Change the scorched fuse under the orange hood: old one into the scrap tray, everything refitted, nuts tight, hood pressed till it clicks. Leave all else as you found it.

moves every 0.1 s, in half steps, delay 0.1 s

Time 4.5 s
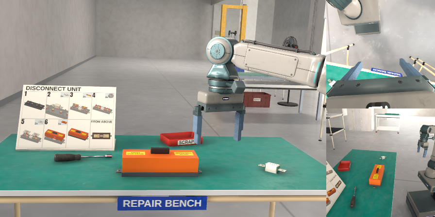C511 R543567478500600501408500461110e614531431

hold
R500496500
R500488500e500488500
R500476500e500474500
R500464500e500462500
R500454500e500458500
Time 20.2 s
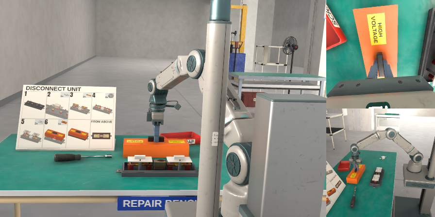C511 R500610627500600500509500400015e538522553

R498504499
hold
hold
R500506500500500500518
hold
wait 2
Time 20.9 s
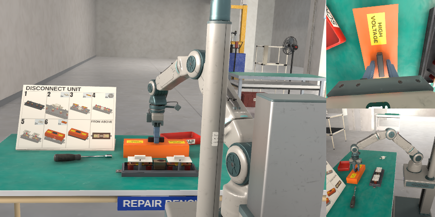C511 R500611627500600500509500400033e538523554

R500488500
R500464500
R506450490500500500488
R513456472
R524472447
R536486420
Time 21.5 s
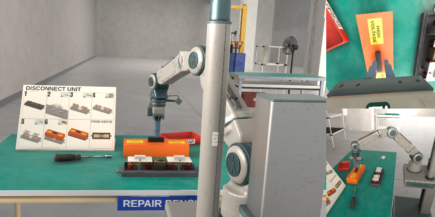C511 R501603624500600500509500400021e540518550

R546494403
R548496397
R547498395
R547500395
R547500398
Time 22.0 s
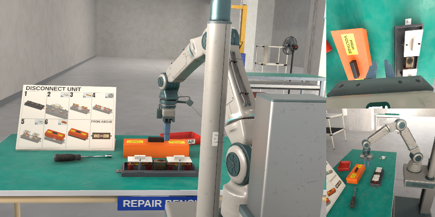C511 R512601600500600501509501400021e549502532

R546500403
R539504417
R528510440
R516514466
R506514487
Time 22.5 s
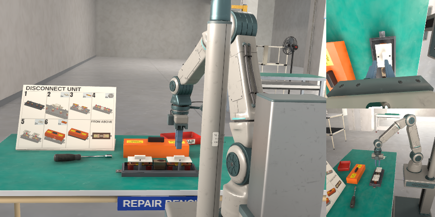C511 R523603577500600501509501400021e556493514

R501512498
R500508500
hold
hold
hold
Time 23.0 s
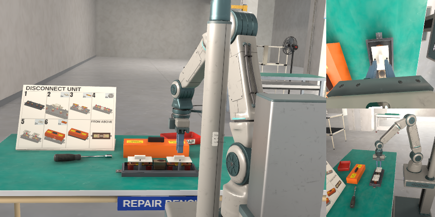C511 R523605575500600500509500400021e556493514

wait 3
R501516498
R501532498
R500530500
R500516500
R500506500
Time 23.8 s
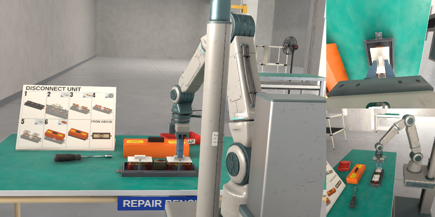C511 R523610575500600500509500400021e555494517

hold
hold
R500500500500500500478
hold
hold
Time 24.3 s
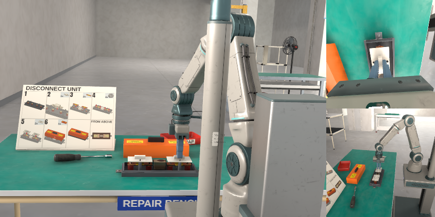C511 R523611575500600500509500400011e555494517

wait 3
R500496500
R500490500
R501484498
R503480500
R512472508
R527468518
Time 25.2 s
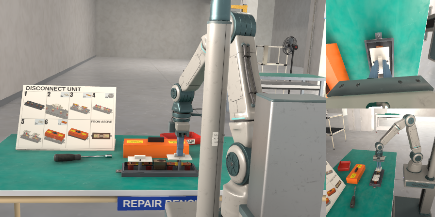C511 R524608575500600500509500400011e556494516

R554476532
R575490545
R587498552
R588502554
R584514550
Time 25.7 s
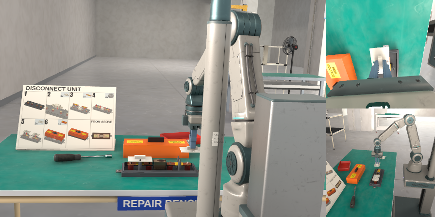C511 R538603584500600500509500400011e560493516

R575530545
R551556530e501518548
R522576514
R503574503
R500556500
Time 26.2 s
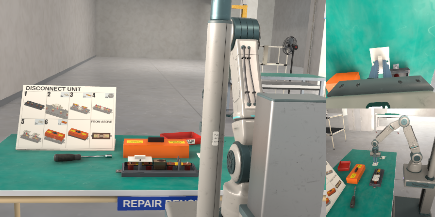C511 R554614593500600499509499400011e562498528

R501534498
R500520497
R500510500
R500506500
R500506500
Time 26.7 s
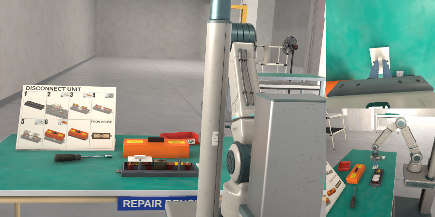C511 R554623593500600500509500400011e561501534

hold
hold
R500506500500500500511
hold
hold
hold
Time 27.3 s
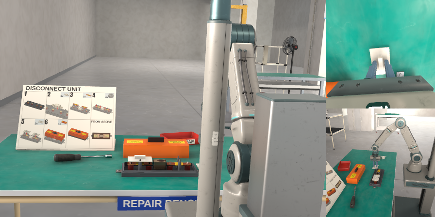C511 R554624593500600500509500400022e561501534

R500492500
R500482500
R500464500
R500446500
R490430497
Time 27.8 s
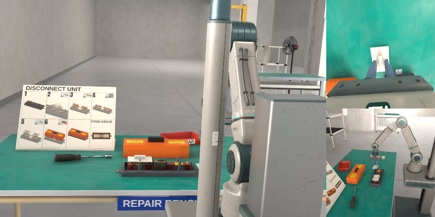C511 R554618593500600500509500400022e562500532

R472420490
R443432481
R411464472
R395492466
R389500464
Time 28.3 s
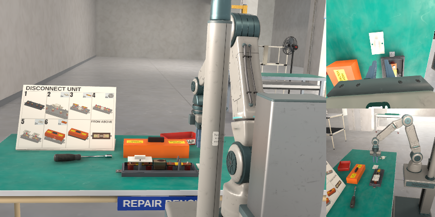C511 R540604589500600500509500400022e560494520

R389500464
R389500464
R389502464
R389500464
R392500466
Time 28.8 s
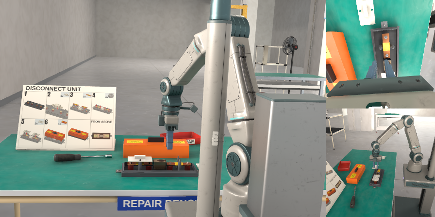C511 R511604579500600500509500400022e552495519

R397500467
R411500469
R431500476
R456502487
R483508496
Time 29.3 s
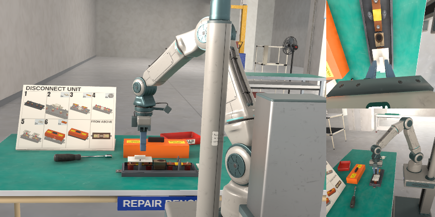C511 R488604572500600500509500400022e542498521

R497510500
R503508500
R500504500
hold
hold
hold
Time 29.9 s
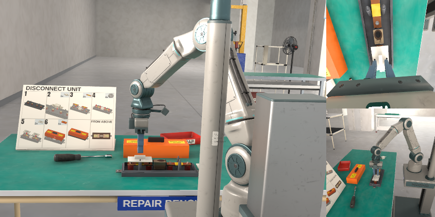C511 R487605572500600500509500400022e540499522

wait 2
R500514500
R500528500
R501528498
R500516500
R501506498
hold
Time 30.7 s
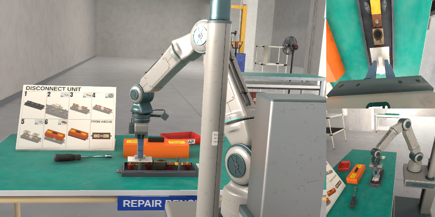C511 R487610572500600500509500400022e539500524

hold
R500500500500500500478
hold
hold
hold
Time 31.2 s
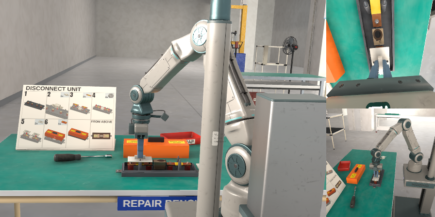C511 R487611572500600500509500400011e539500524

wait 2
R500496500
R500490500
R500484500
R498480499
R483476499
R463476497
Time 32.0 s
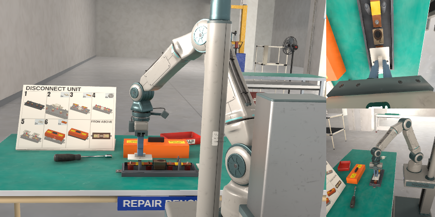C511 R487608572500600500509500400011e540500523

R434484494
R413494492e451524508
R401500490e440532509
R398502490
R401508490
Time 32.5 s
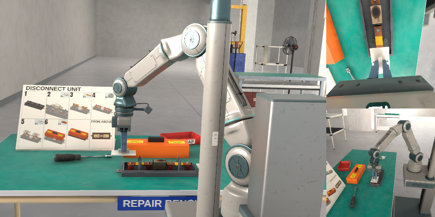C511 R469604570500600500509500400011e530504524

R408520491
R436548493
R469572497
R492572501
R499554502
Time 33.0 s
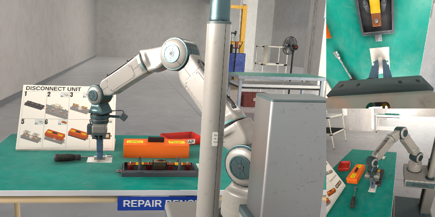C511 R450613568500600500509500400011e516515529

R500534500
R501520498
R501512498
R500506500
hold
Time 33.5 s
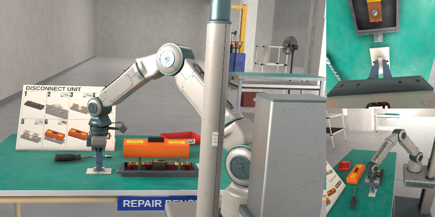C511 R449622568500600500509500400011e514518531

hold
R500504500500500500511
hold
hold
hold
R503492500
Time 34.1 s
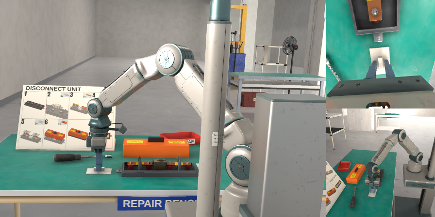C511 R449623568500600500510500400022e514519531

R502482501
R500480500
R500488500
hold
R500500500
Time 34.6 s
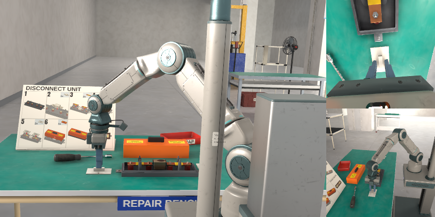C511 R449620568500600500509500400022e515517530

hold
R500486500500500500495
R500464500
R507446501500522500500
R517442501500558500500
R524454502500588500500
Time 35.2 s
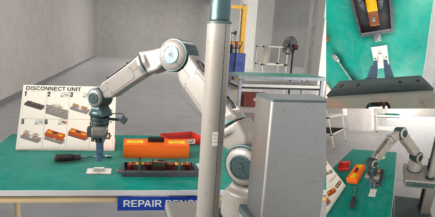C511 R450612569500600500498500400017e517515528

R527474502500604500500
R529490503498610499500
R531496503498610499500
R531498503500610500500
R531500503500610500500
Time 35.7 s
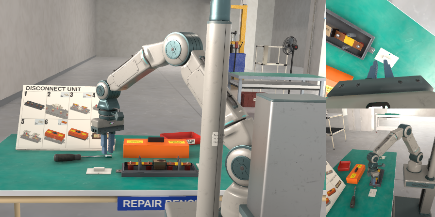C511 R458607569500600500418500443017e519509521

R529502503500610500500
R529502503498610499500
R531500503498610499500
R531500503500610500500e492494472
R531500503501610498500
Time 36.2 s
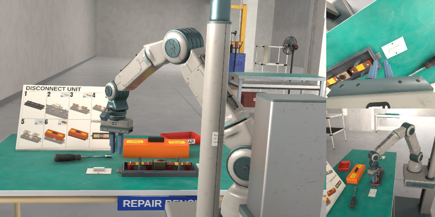C511 R466607570500600500408500538017e519507515

R530500502501610498500
R530500505500610500500
R531500503500610500500
R530502502500606500500
R527502502500602500500
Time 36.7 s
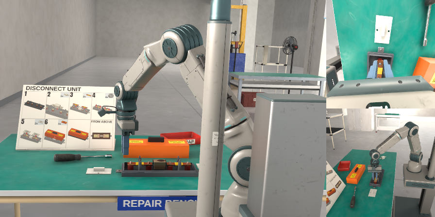C511 R474608571500600500482500598017e517506509

R523500504500588500500
R519500503500566500500
R513504500500542500500
R507508501
R500510500
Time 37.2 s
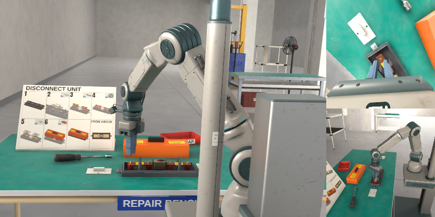C511 R479608571499600500542500591017e516505505

hold
R500504500
hold
hold
hold
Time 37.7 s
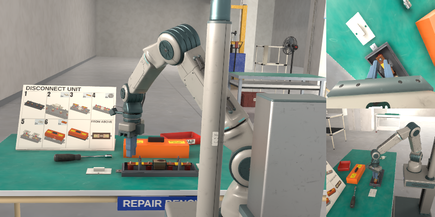C511 R478610571500600500542500591017e515506505

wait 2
R500510500
R500522500
R500528500
R501526498
R501518498
R500510500
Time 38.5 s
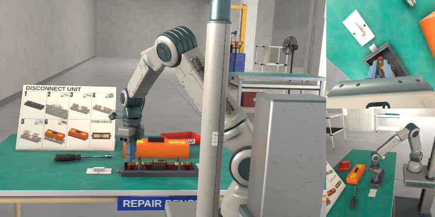C511 R478615571500600500542500591017e513508507

R500506500
R500504500501500498483
hold
R500500500500500500500
hold
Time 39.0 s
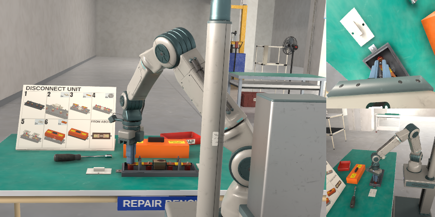C511 R478616571500600501542499591009e512508507

R500500500500492500500
R500500500500452500500
R500500500500408500500
R500500500500384500500
R500500500500380500500
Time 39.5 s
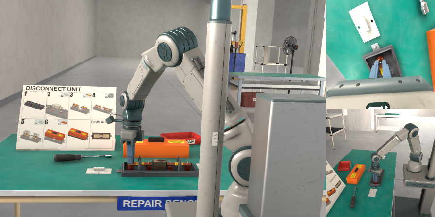C511 R478616571500600500510499600009e515507509

R500500500498380499500
R500500500497380500500
R500500500499380502500e520494522
R500500500499380502500
R500500500500380500500
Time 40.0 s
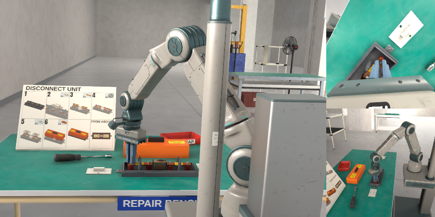C511 R478616571500600500416500555009e521505515

R500500500500380500500
R500500500500380500500
R500500500500380500500
R500500500499380502500
R500500500499378502500
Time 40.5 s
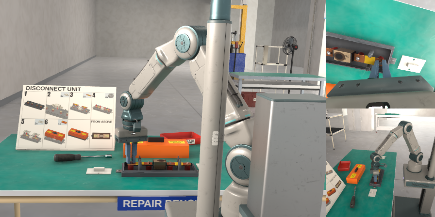C511 R478616571500600500413501451009e527504521

R500500500500378500500
R500500500500380500500
R500500500500380500500
R500500500499380502500
R500500500499380502500e520504520
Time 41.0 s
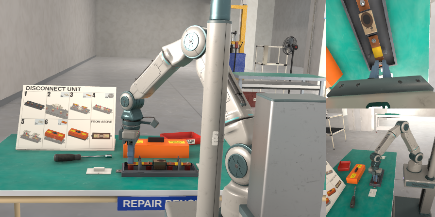C511 R478616571501600500503500400009e533505528

R500500500499380502500
R500498500502380501500
R500498500502380501500
R500498500500380500500
R500498500499388502500
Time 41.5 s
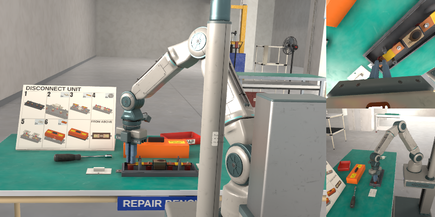C511 R478616571500600500590500456009e539506534

R500498500499428502500
R500498500500472500500
hold
hold
R500498500502500501510
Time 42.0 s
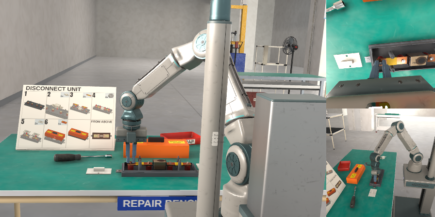C511 R478616571501600500600499509009e542507538

R500498500500500500508
hold
hold
R501502498500526500500
R501502498500570500500
